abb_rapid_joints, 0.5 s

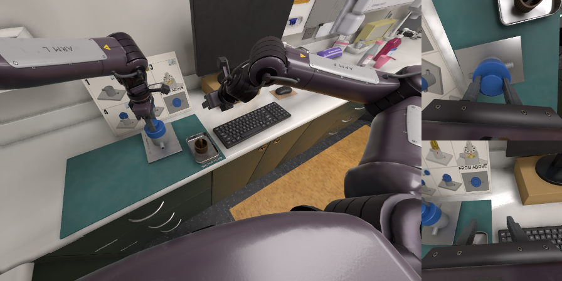R joints 101 57 -87 121 -67 -23 -45, 561 -156 203, 69 17 -71, 25 -97 0, 60. L joints 120 9 -130 72 -65 38 54, 584 90 134, 0 0 -100, -99 13 0, 43. Torso joints 709. Base. Camera 128 -23 548, 59 -17 -79, -28 -96 0
T_ROB_R: MoveAbsJ [100.7,57.1,-87.4,121.0,-66.6,-23.3,-44.9], vmax, fine, tool0;
T_ROB_R: g_MoveTo 59.5;
T_ROB_L: MoveAbsJ [119.8,8.7,-129.7,72.0,-65.5,38.4,54.0], vmax, fine, tool0;
T_ROB_L: g_MoveTo 42.7;
Set_torso [709.0];
Set_base [0.0,0.0,0.0];

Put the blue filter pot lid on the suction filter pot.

T_ROB_R: MoveAbsJ [100.6,57.1,-87.5,120.9,-66.4,-23.4,-45.0], vmax, fine, tool0;
T_ROB_L: MoveAbsJ [120.1,8.7,-130.3,72.4,-64.5,38.5,-7.7], vmax, fine, tool0;
T_ROB_L: g_MoveTo 32.8;
